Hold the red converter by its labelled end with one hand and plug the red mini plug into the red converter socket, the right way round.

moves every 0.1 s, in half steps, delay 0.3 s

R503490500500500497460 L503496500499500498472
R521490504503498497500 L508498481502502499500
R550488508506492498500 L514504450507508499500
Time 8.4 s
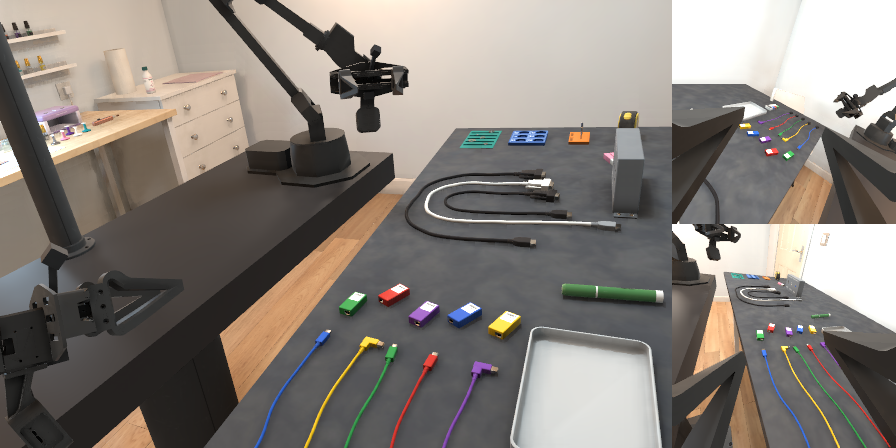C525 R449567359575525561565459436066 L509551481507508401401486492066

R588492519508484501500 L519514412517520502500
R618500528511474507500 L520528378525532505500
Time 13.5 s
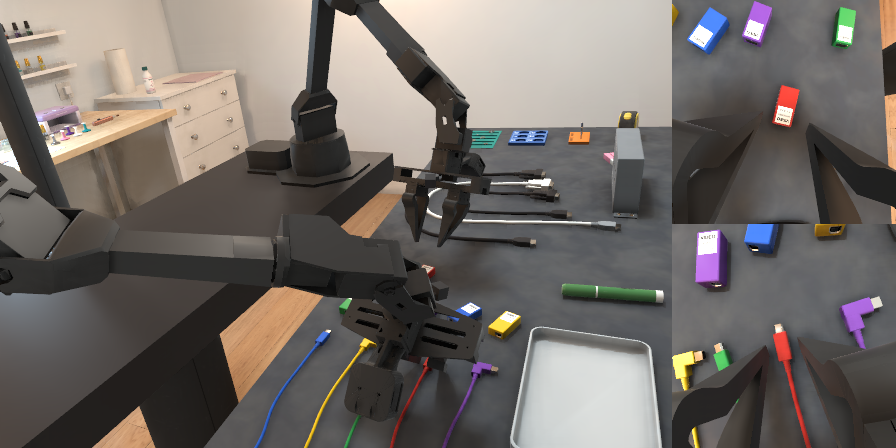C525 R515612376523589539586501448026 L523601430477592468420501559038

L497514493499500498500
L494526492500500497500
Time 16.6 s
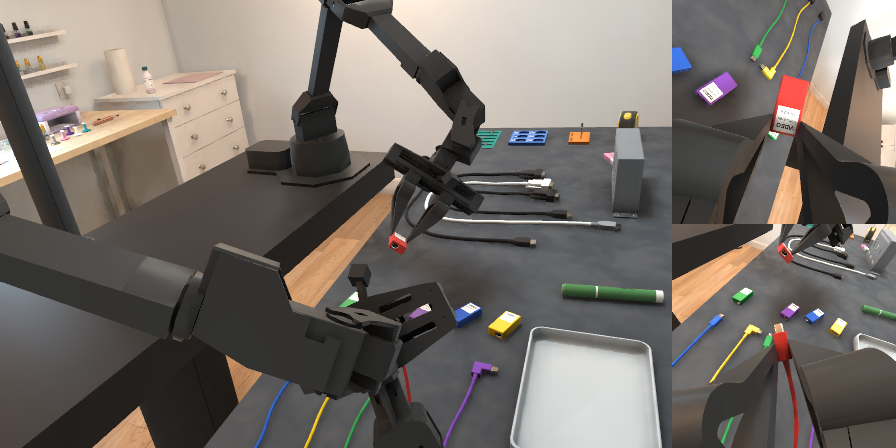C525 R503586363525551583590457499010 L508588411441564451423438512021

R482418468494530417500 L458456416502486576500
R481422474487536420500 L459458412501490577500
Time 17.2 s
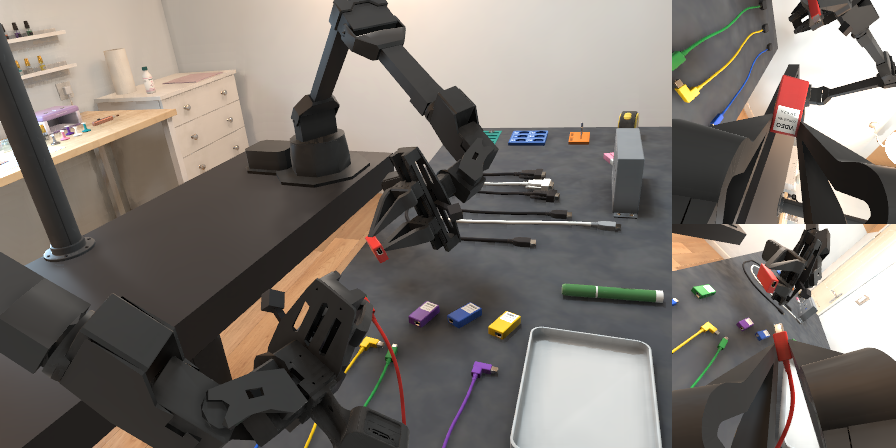C525 R498577357557521579545411491010 L498581394423525442471404497021

R490450503486522470500 L494480435496500524500
R494454505492514481500 L499482454
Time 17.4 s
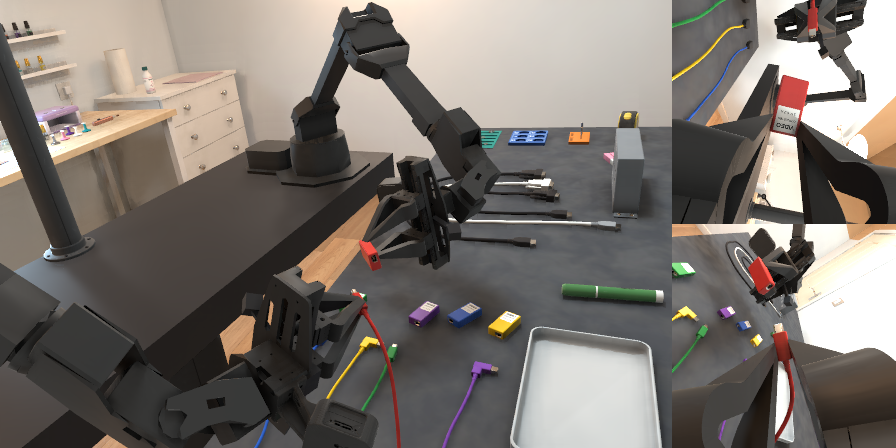C525 R496575355568515572527404494010 L495579387420510441492400495021

L501482473495498504500
hold
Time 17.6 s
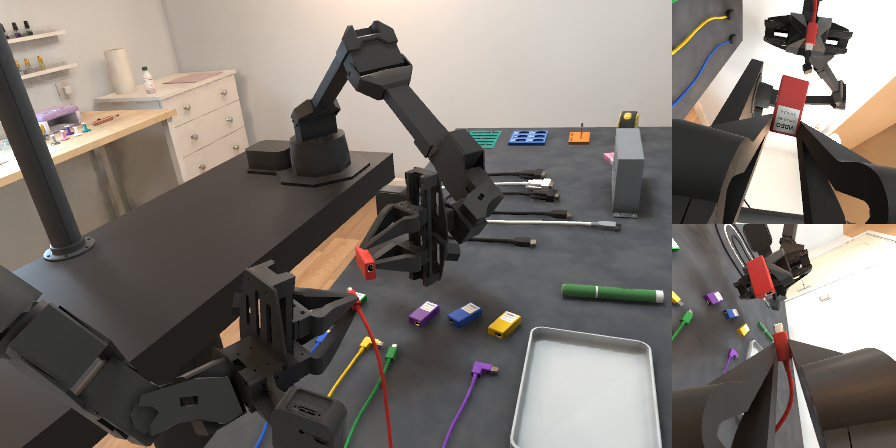C525 R495574355576512564516401499010 L494578381419499441506400494021

hold
R511468504499500493500 L501476494
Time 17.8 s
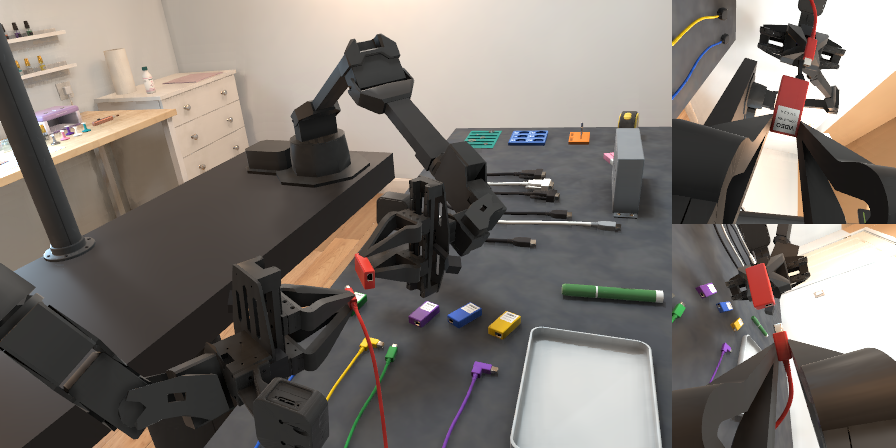C525 R494573355579510561512401501010 L493578378419496441510401494021

R522478508499498493500 L499472496494500499500
R533484512 L499470496
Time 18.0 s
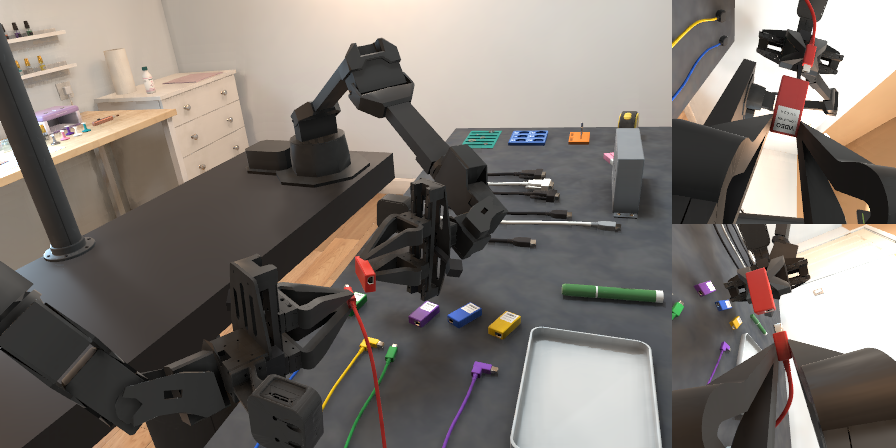C525 R494573355580510560512401502010 L494578377419495441511401494021

R540498514499496496500
R539506520
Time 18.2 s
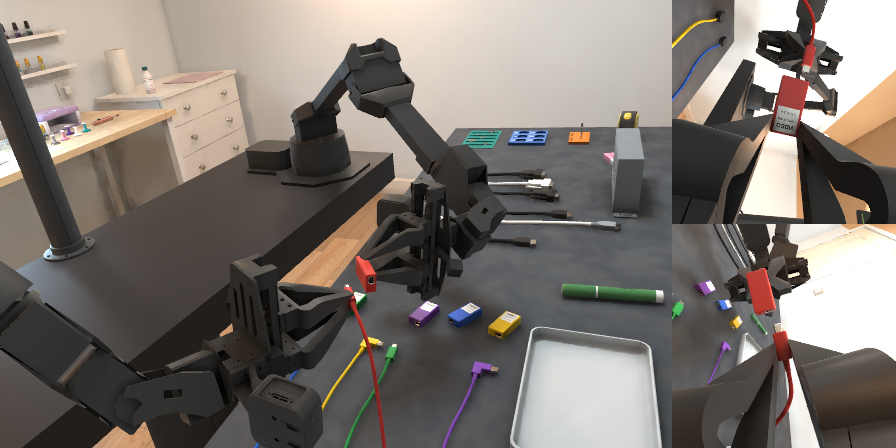C525 R494573355580511560512401502010 L494578376420495441511401494021

R536504522500498500500
R522504524
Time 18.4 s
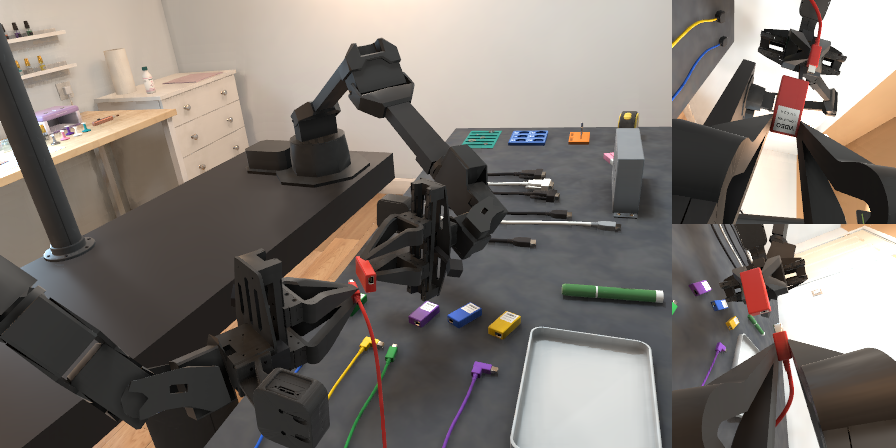C525 R496572356580509560510401502010 L494578376420495441511401494021

R508504522500500500500
R503500516500500500500
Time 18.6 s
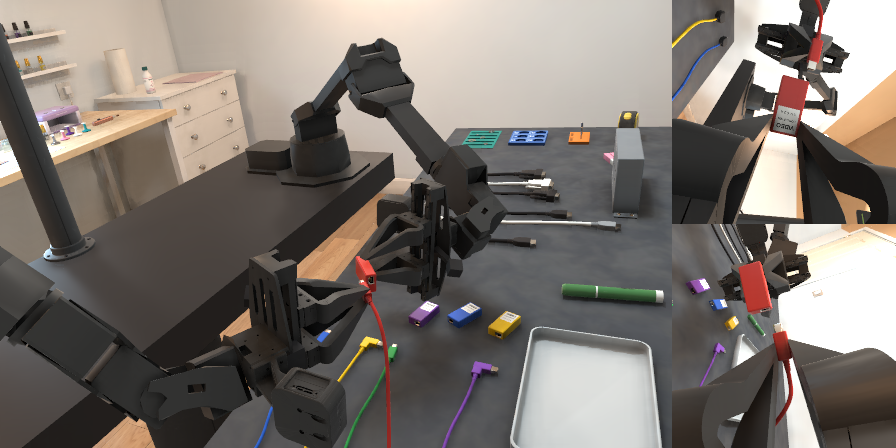C525 R499573357579510561511401502010 L494578376420495441511401494021

hold
R501494504
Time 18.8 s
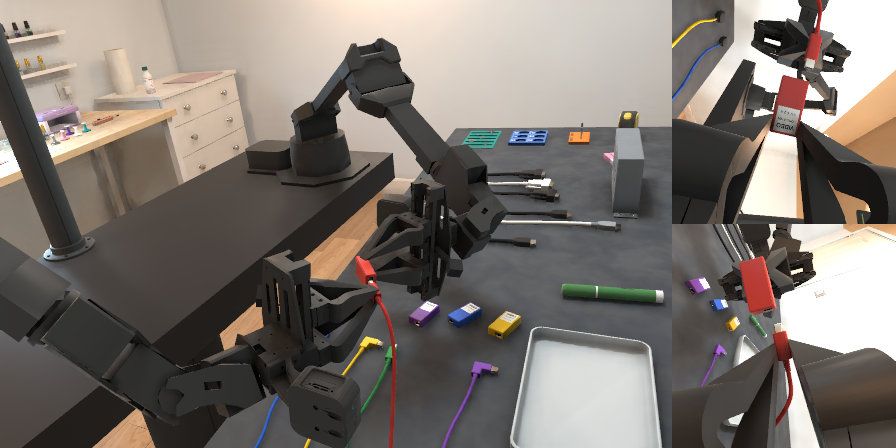C525 R500575359579511561512401502010 L494578376420495441511401494021

hold
R503492503
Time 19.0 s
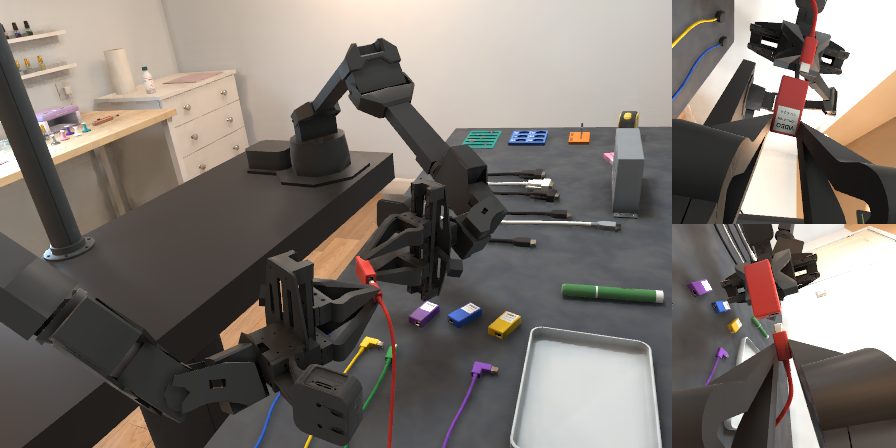C525 R500575360578511561512401502010 L494578376420495441511401494021

R504488505
R503484507500502497500
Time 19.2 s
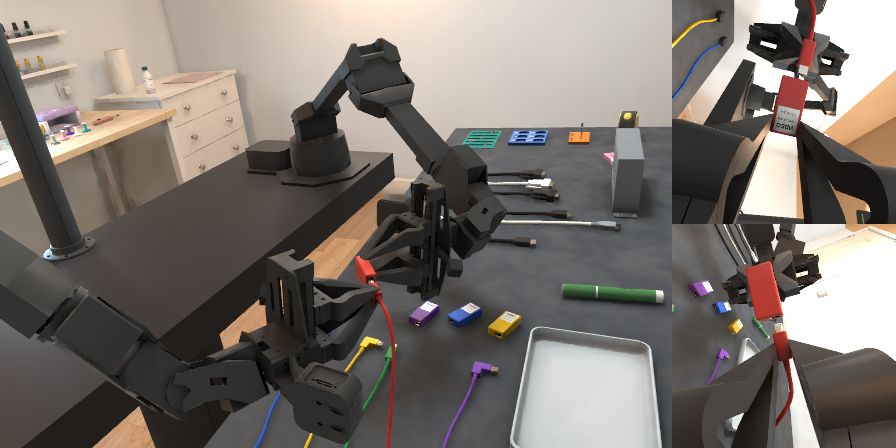C525 R500576361578511561512401502010 L494578376420495441511401494021

R505484509
R503482510
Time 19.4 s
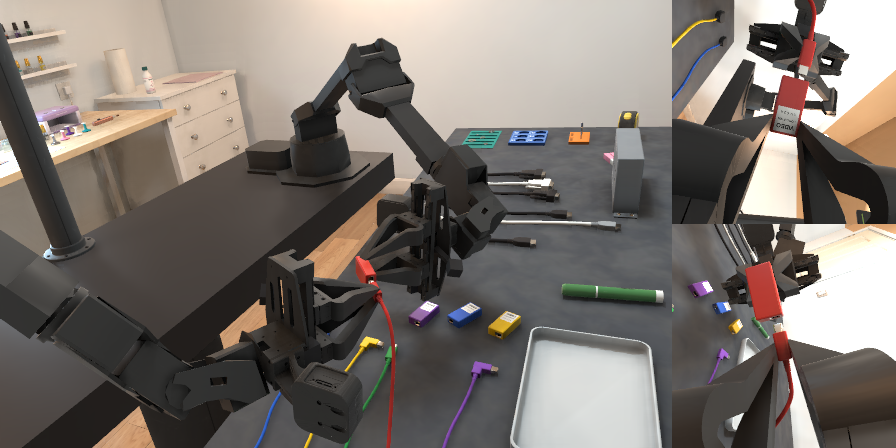C525 R500576361578511561512401502010 L494578376420495441511401494021

R503482510
R502482509
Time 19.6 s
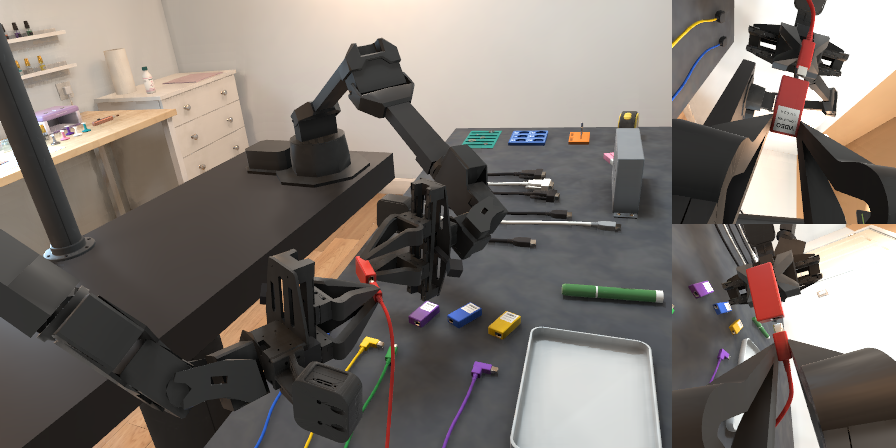C525 R501576361579512561513401502010 L494578376420495441511401494021

R501482507499500496500
R501482507
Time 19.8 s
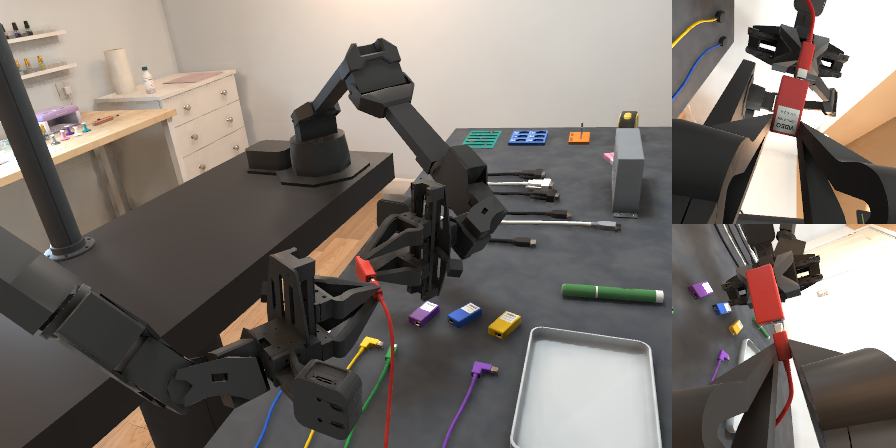C525 R501576362579512561513401502010 L494578376420495441511401494021

hold
hold
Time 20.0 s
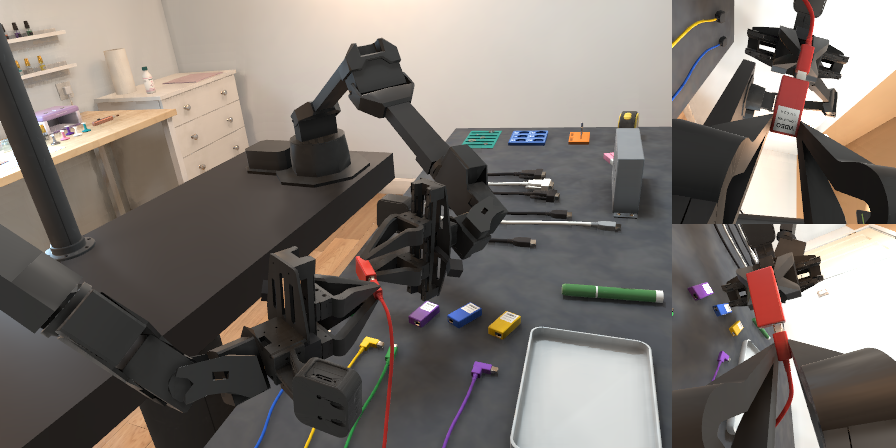C525 R501576362579512560513401502010 L494578376420495441511401494021

hold
R496476524501494494500 L503466495493498498500
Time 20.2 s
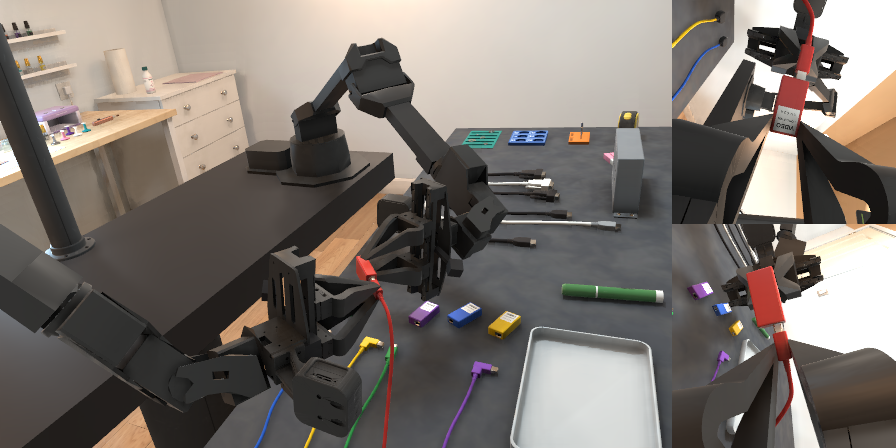C525 R501576362579512560513401502010 L494578376420495441511401494021

R489470540501492492500 L508462491
R484468557501488492500 L511460491492496499500
R479470569501484492500 L514458489492494499500
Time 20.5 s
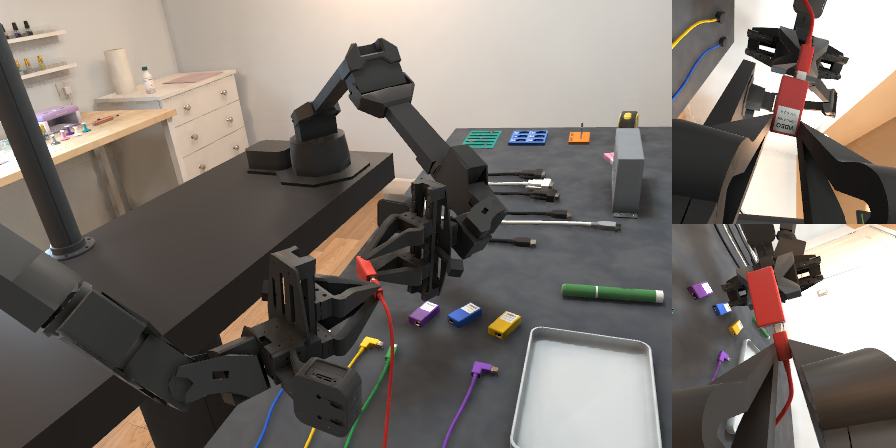C525 R501576362579512560513401502010 L494578376420495441511401494021

R473470584499480493500 L517460486
R467470596499478493500 L519458485492492499500
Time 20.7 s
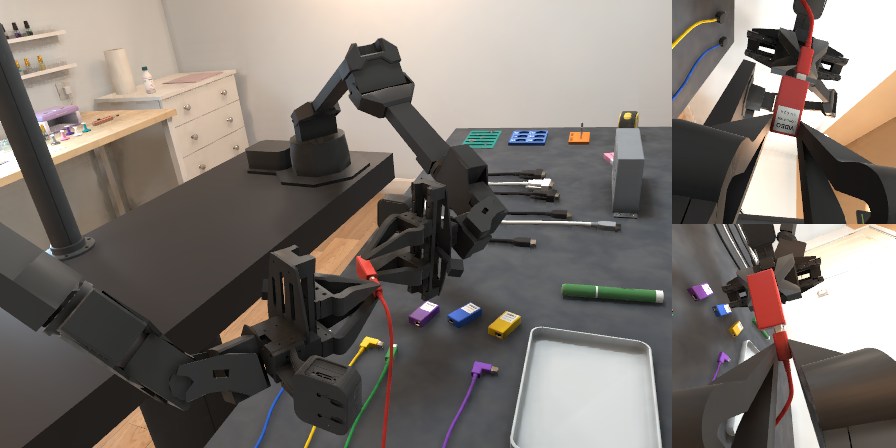C525 R501576363579511560513401502010 L494578376420495441511401494021

R466472597499476493500
L519460485
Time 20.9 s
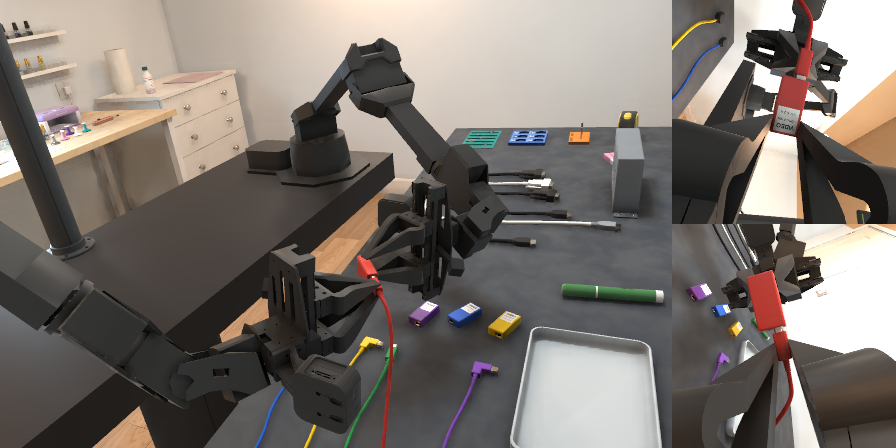C525 R501576363579511560513401502010 L494578376420495441510401494021

hold
hold
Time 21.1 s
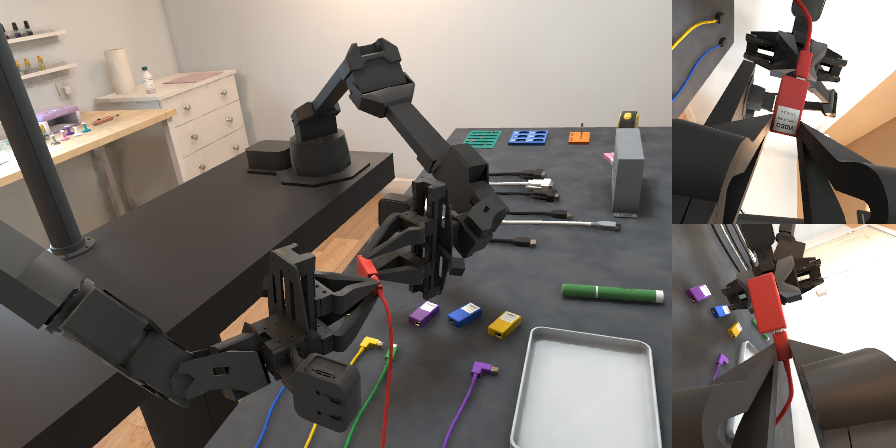C525 R501575364579511560513401501010 L494578376420495441510401494021

hold
R478470564499484493500 L514460489492494499500
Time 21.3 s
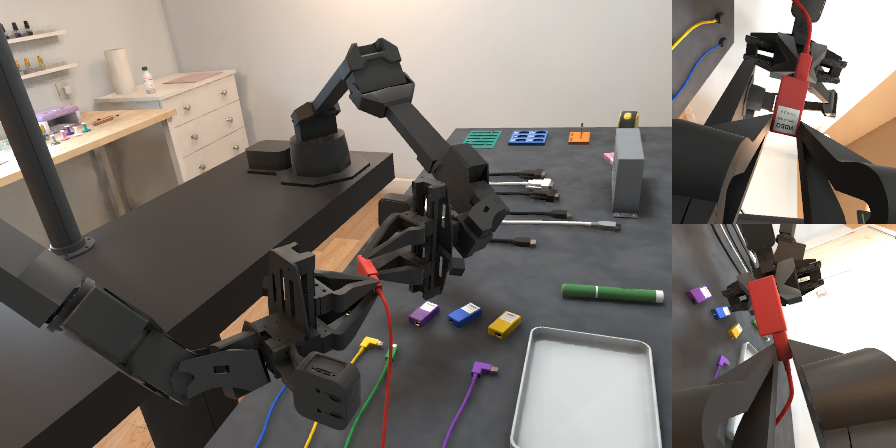C525 R501575364579511560513401501010 L494578376420495441510401494021

R490468539501490492500 L509460492492496499500
R498466520501496492500 L505460493492498499500
R504466502501500492500 L500462497494500499500
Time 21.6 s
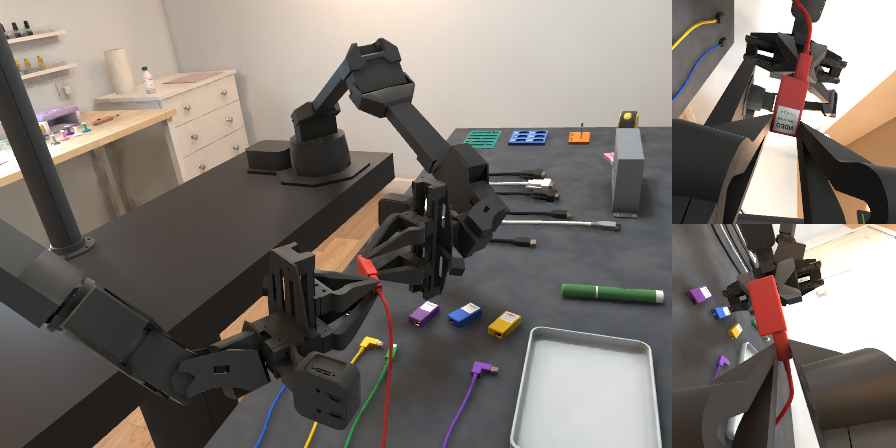C525 R501575364579511560513401501010 L494578376420495441510401494021

R508466491502502493500 L499462498
R509468482502504493500 L497462500494502499500
R510468481
hold
R508466491502502493500 L499462498
R506466498 L500462497492500499500
R504466499502500493500
hold
hold
R504466499501500492520
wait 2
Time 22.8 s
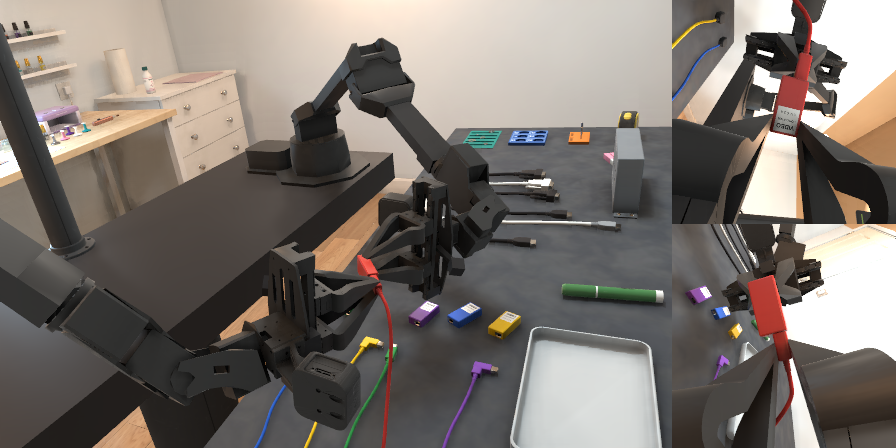C525 R501575364579511560513401501010 L494578376420495441511401494021

hold
R500464497
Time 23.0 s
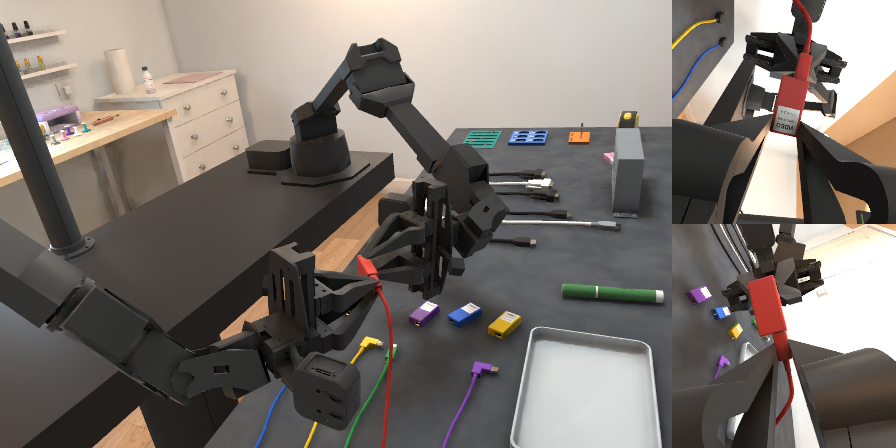C525 R501575364579511560513401501019 L494578376420495441511401494021

R483454485
R462442472500498487500 L503462497495500497500
R444430463495484484500 L517458499496502483500
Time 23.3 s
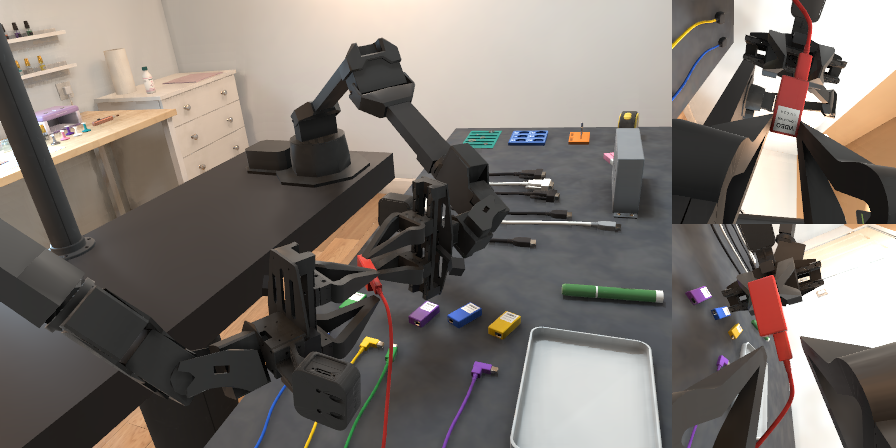C525 R501575364579511560513401501030 L494578376420495441510401494021

R437422464485470479500 L534456504498504463500
R442424467474454477500 L548458505501508440500
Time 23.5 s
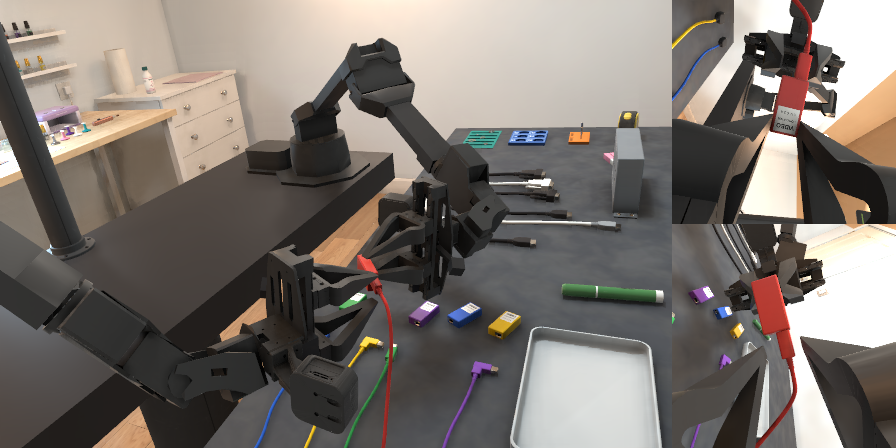C525 R499576363579512560514401501030 L494578376420495441510401494021

R449428475464444475500 L553460508499510423500
R455434480454438475500 L549458507498514412500
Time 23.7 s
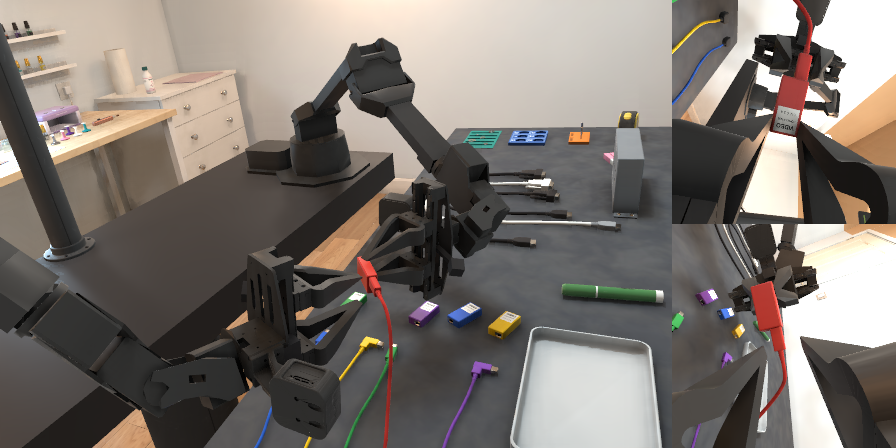C525 R494573360575511565511401504030 L495580377418501442505401491021

R458438483447438476500 L542458504495516409500
R456444484441442478500 L538460503491518407500
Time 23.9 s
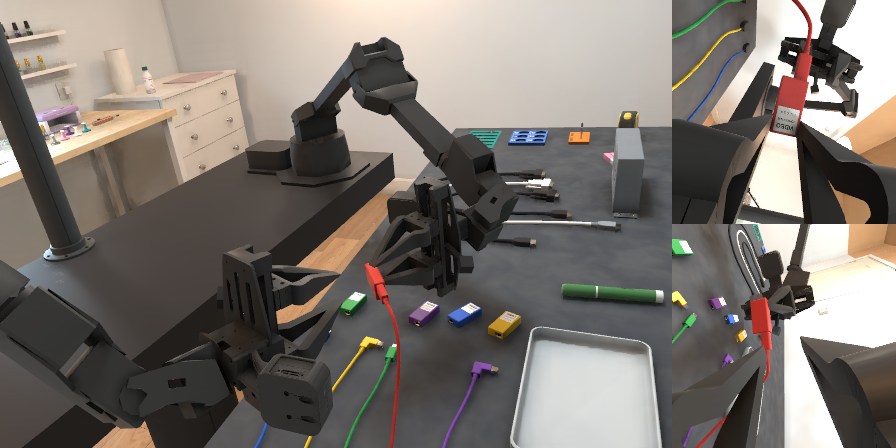C525 R490571358568513572508401511030 L498582378418513444492401488021

R455446483435446480500 L534462501490520408500
R453448484431454481500 L530466502487522408500
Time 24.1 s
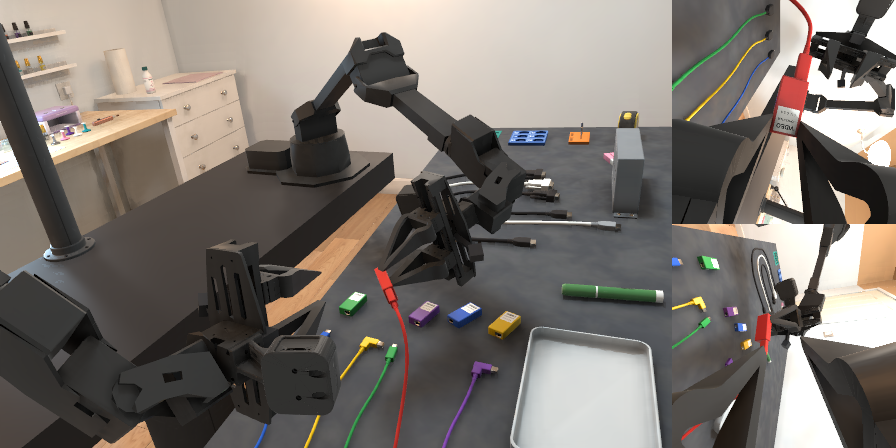C525 R486569357556520581501403523030 L501584379421533449470406486021

R453450484425460481500 L528472500485524409500
R445454486422466483500 L526474500484526410500
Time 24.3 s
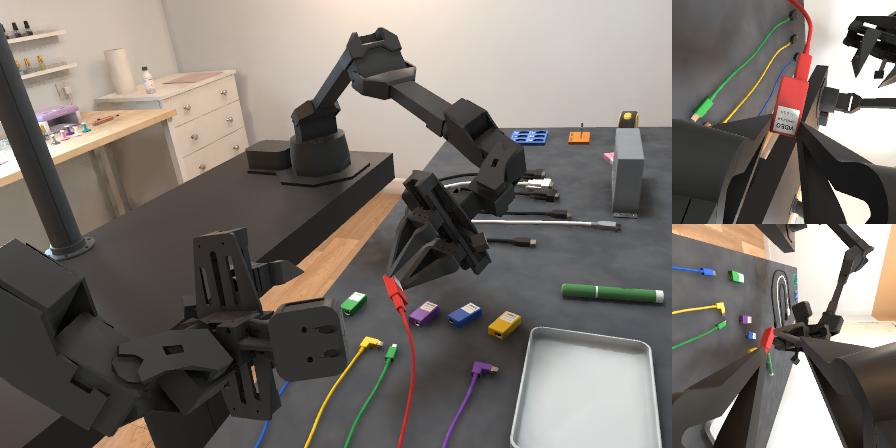C525 R482569356543531585494407537030 L504587380428551454448415487021

R439458485421470485500 L524478498482528411500
R436456485426478485500 L523480497481530413500
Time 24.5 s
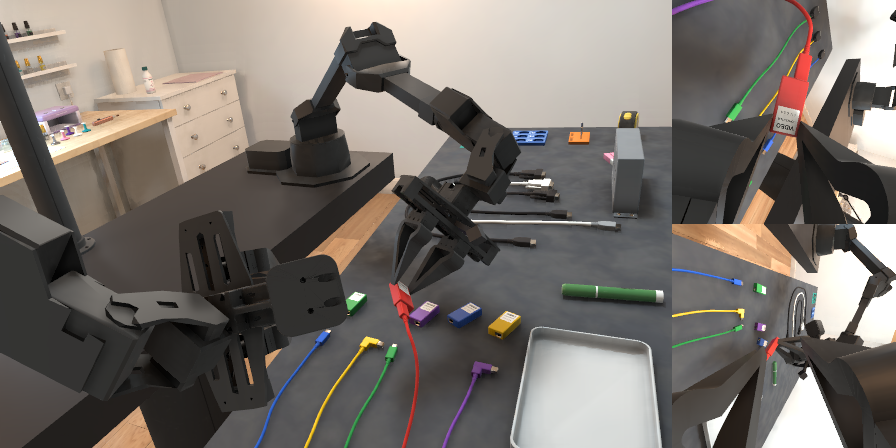C525 R478568355533546583487416552030 L506590381439567458429430491021

R438454484435484483500 L523482494478532415500
R443458487449490485500 L522488492478530425500
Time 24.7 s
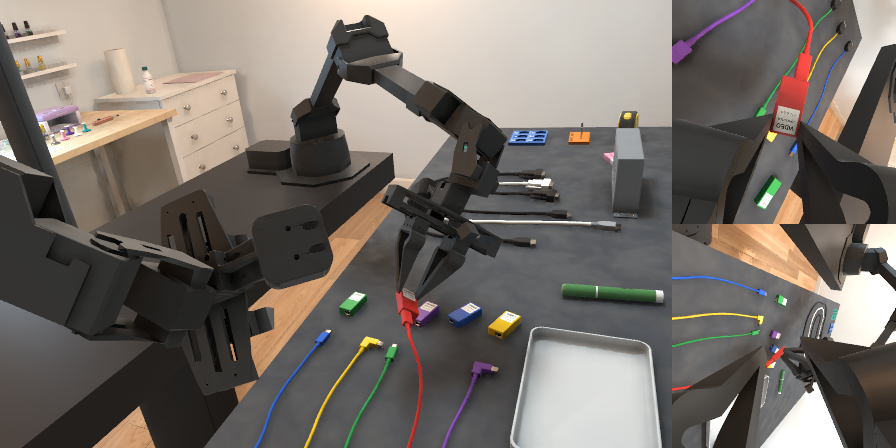C525 R474567354526562574480428566030 L508593382453579461415448498021

R453462489463494486500 L520496489479526440500
R468468492 L515510490483518460500
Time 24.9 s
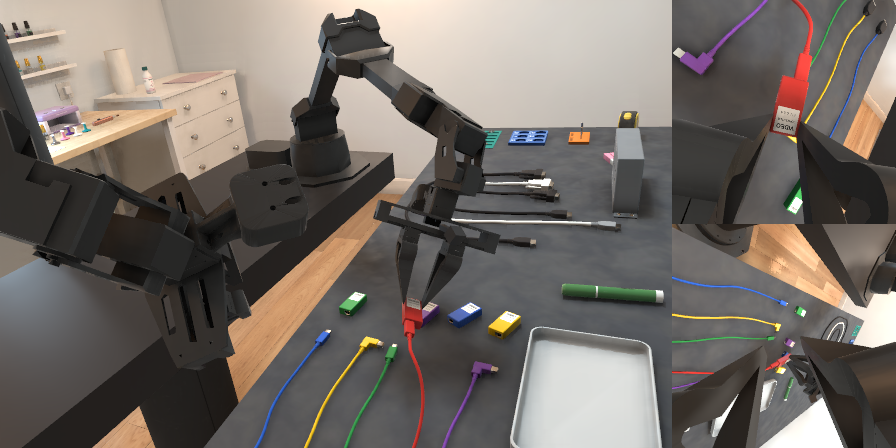C525 R469566353522575562474443578030 L510597383468587462405468507021

L508520491488510479500
L502522493492504491500
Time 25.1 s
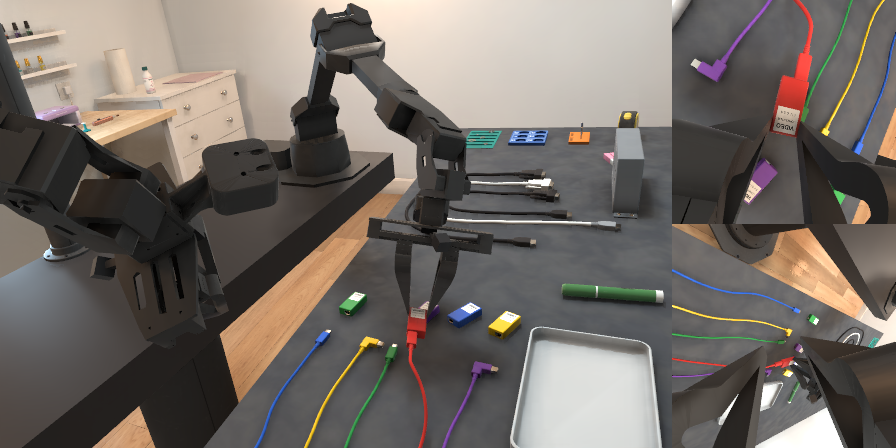C525 R464565351522582552471454584030 L512601383482591462402487516021

L500530497497500497500
L499538498
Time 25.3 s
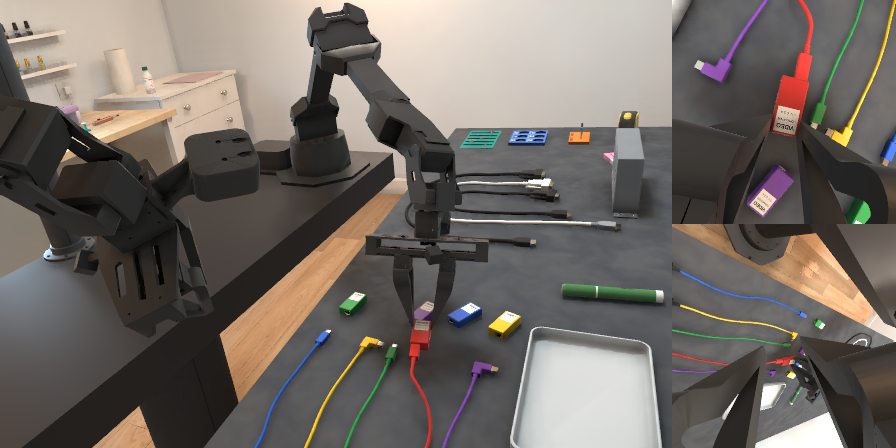C525 R462564351522585548470460586030 L513605383489591460402498521021

L499532498
L497518497
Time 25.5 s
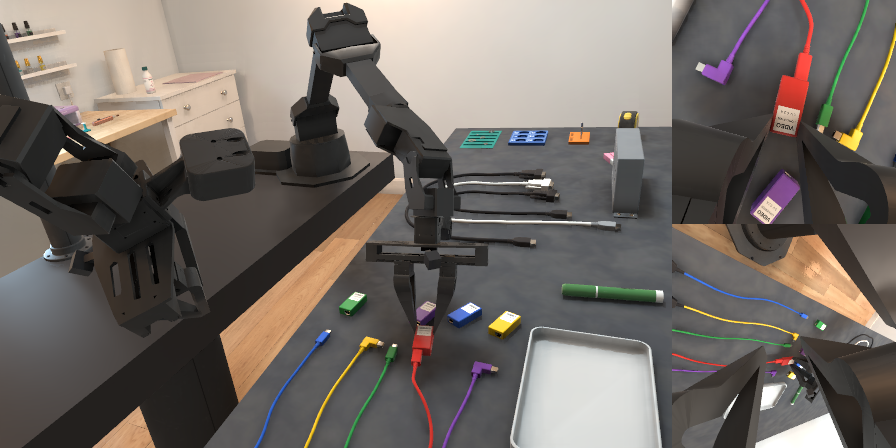C525 R461564350522585547470460587030 L513607383491591459402500522021

hold
hold
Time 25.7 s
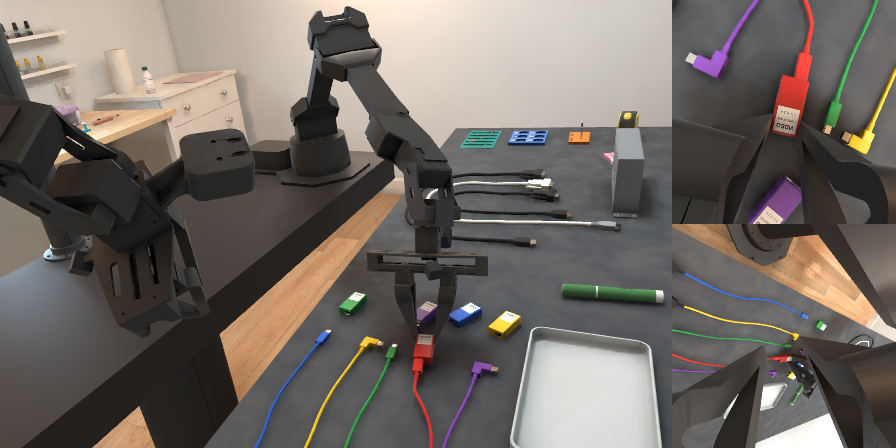C525 R461564350522585547470460587030 L513611383491591460402500521021

hold
hold
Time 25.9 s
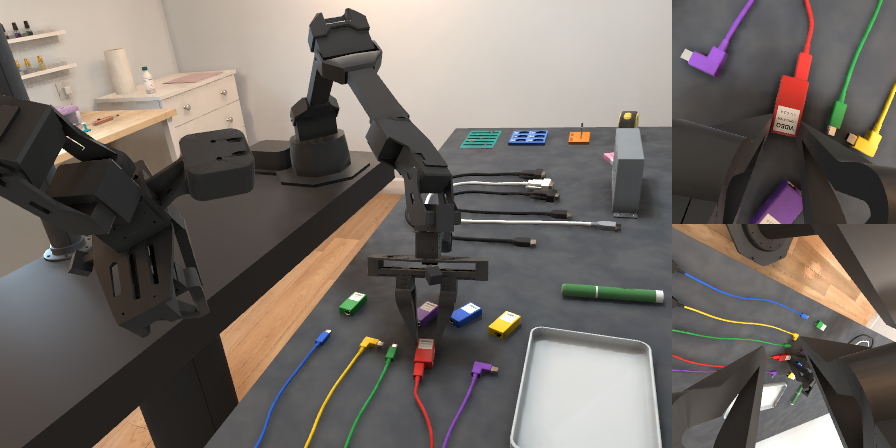C525 R461564350522585547470460587030 L513612383491591459402500521021

hold
hold
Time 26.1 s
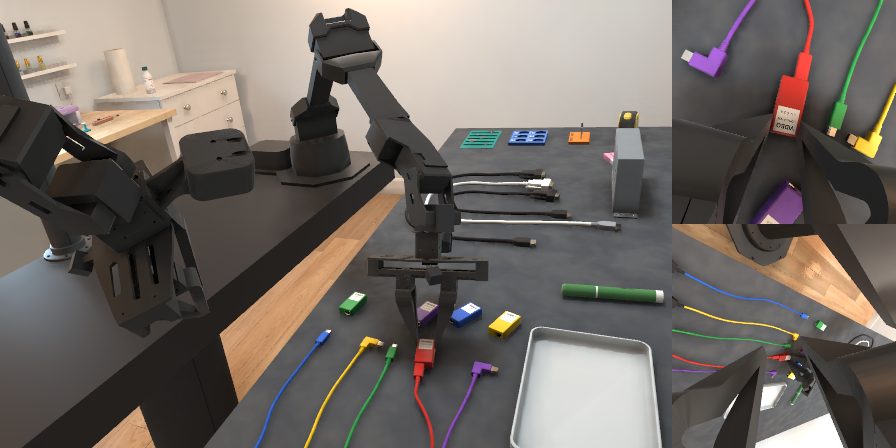C525 R461564350522585547470460587030 L513612383491591459402500521021

L497492497
L498482494497500500513
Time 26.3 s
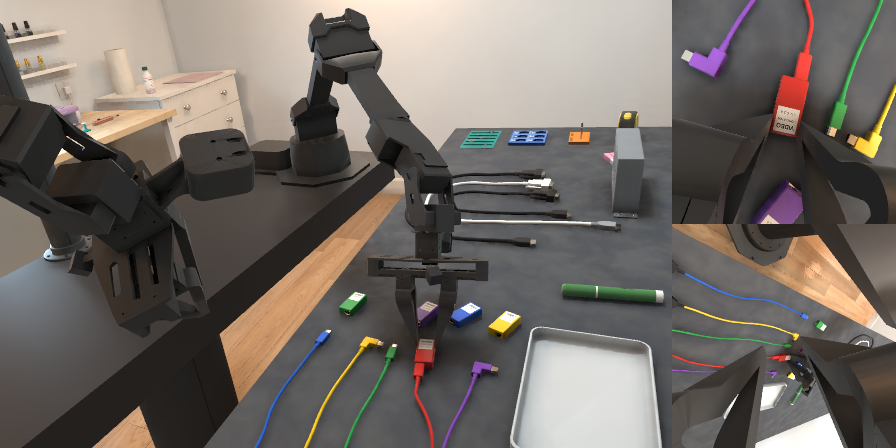C525 R461564350522585547470460587030 L513612383491591459402500521021

L497480493
hold
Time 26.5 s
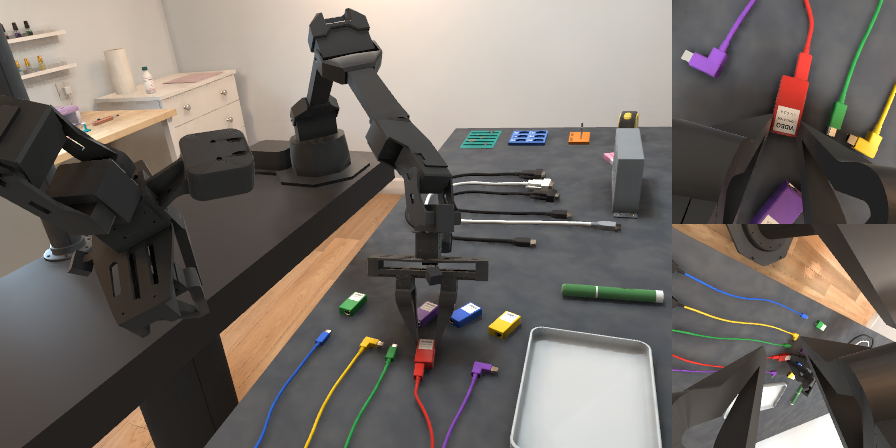C525 R461564350522585547470460587030 L513612383491591459402500521021

L498478491
L499472493
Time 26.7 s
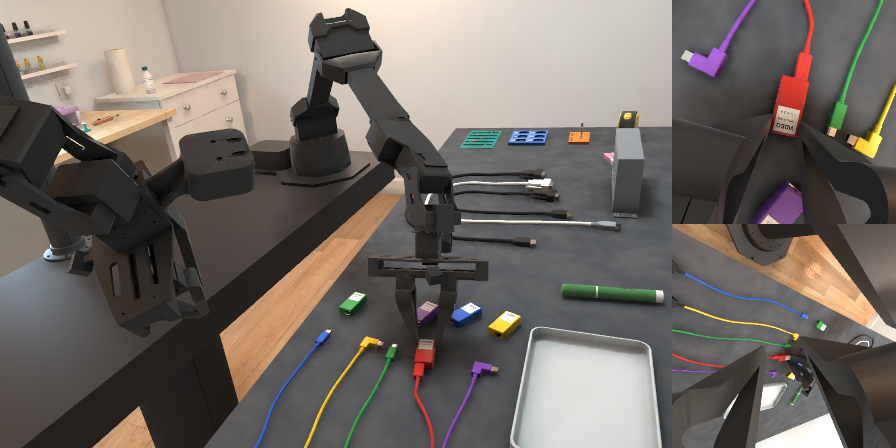C525 R461564350522585547470460587030 L513612383491591459402500521033

L502442499494500499500
L505404509
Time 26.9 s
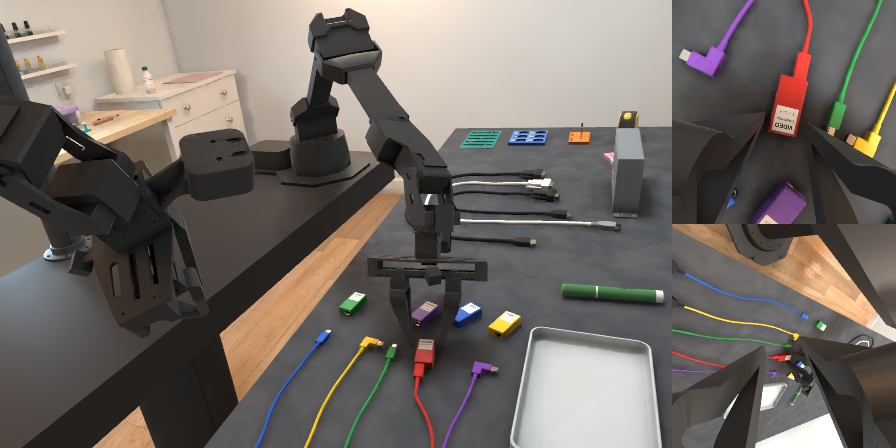C525 R461564350522585547470460587030 L513612383491591459402500521034

L506364523490500498500
L508322535
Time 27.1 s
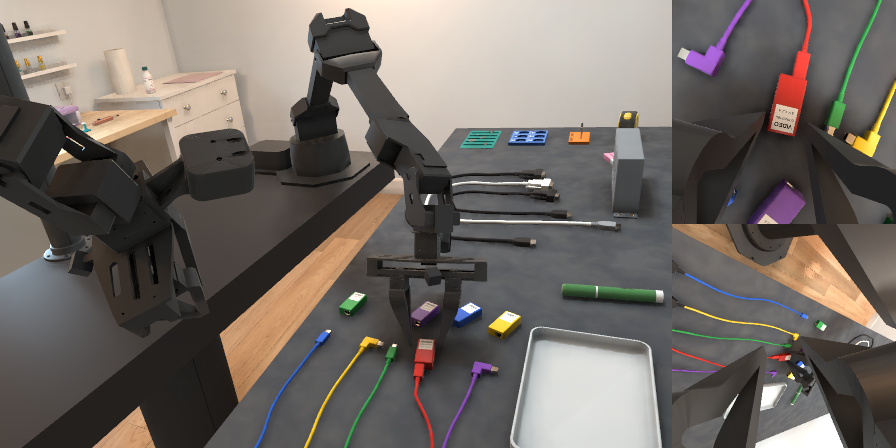C525 R461564350522585547470460587030 L513612383491591460402500521034

L505310550
L500322564
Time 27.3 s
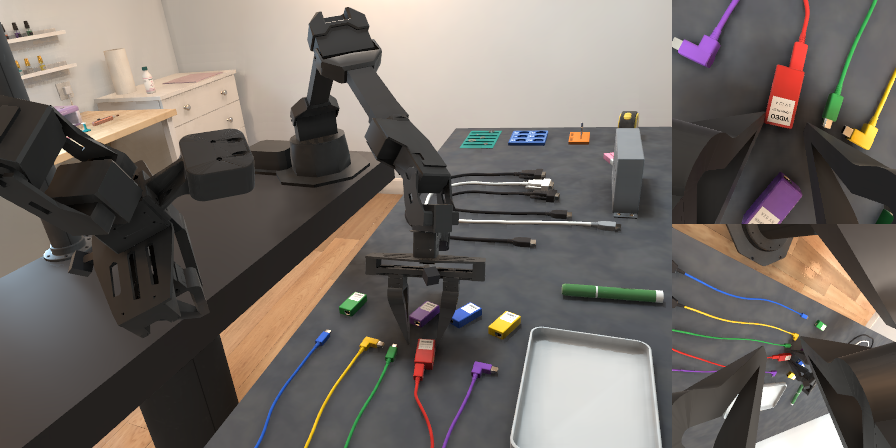C525 R461564350522585547470460587030 L512611385490592462402498522034

L499348565
L500376554
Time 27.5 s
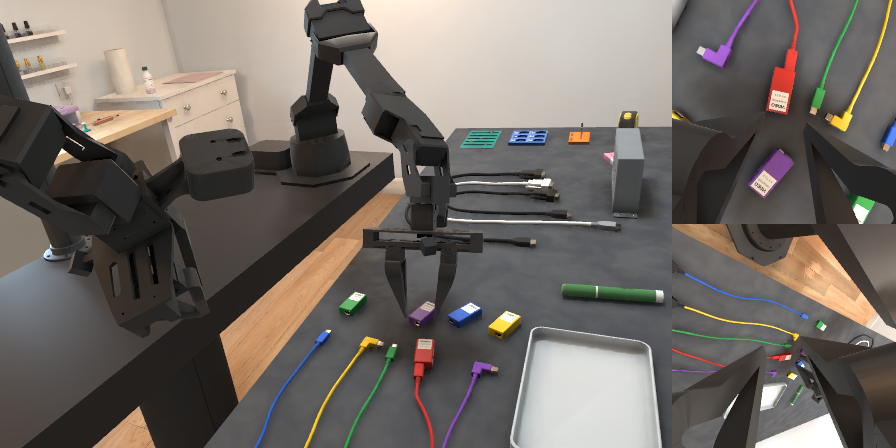C525 R461564350522585547470460587030 L512601388490591461402499521034

L501408536
hold
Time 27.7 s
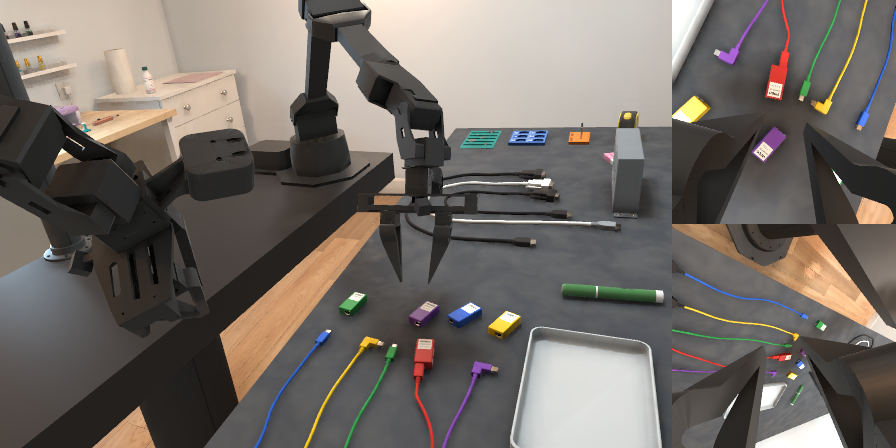C525 R461564350522585547470460587030 L512589395490591460402499521034

hold
hold
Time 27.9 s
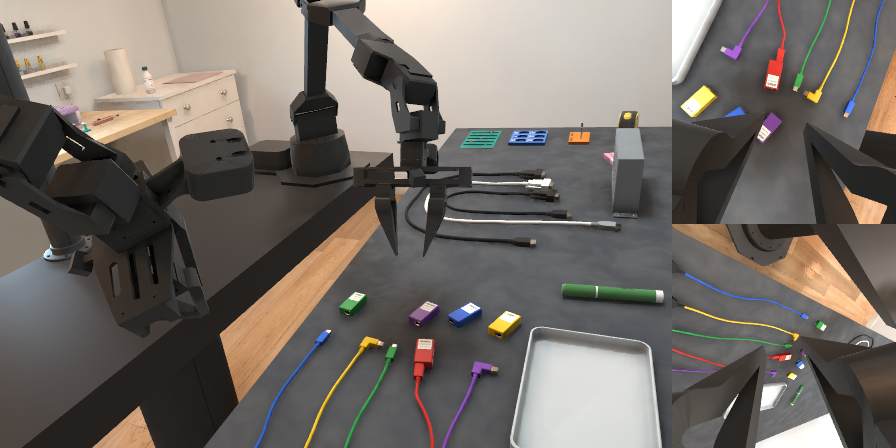C525 R461564350522585547470460587030 L512585398490591460402499521034

hold
L504450499
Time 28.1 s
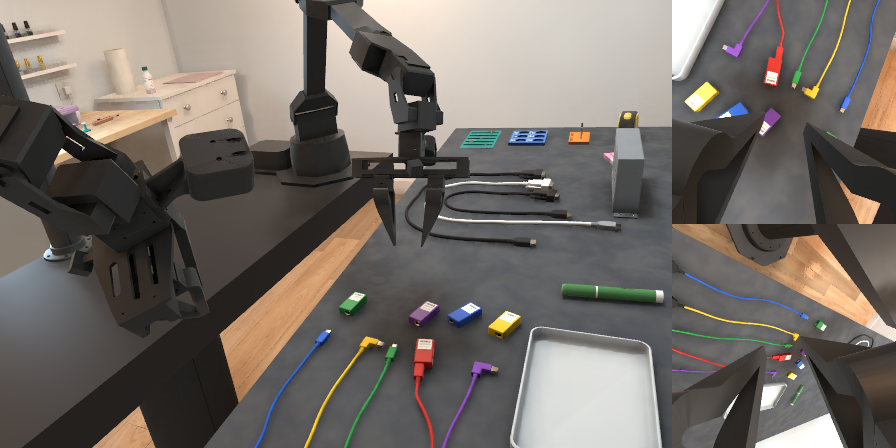C525 R461564350522585547470460587030 L512583399490591460402499521034

hold
hold
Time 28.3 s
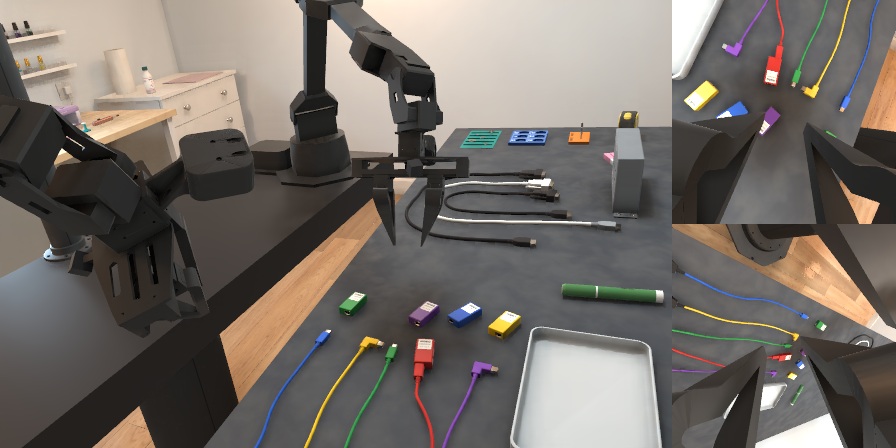C525 R461564350522585547470460587030 L512583400490591460402499521034

hold
hold
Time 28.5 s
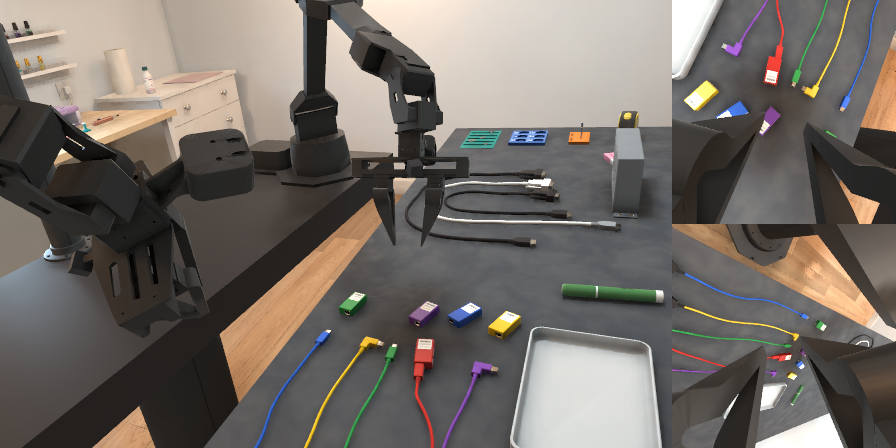C525 R461564350522585547470460587030 L512583400490591460402499521034

hold
hold
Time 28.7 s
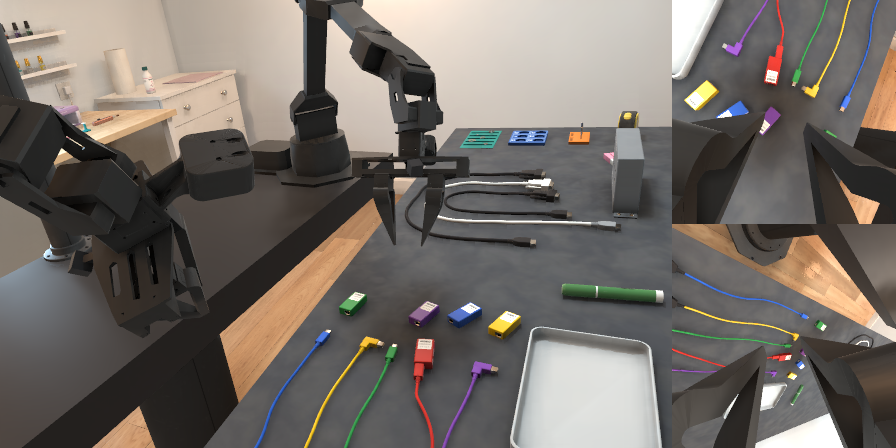C525 R461564350522585547470460587030 L512583400490591460402499521034

hold
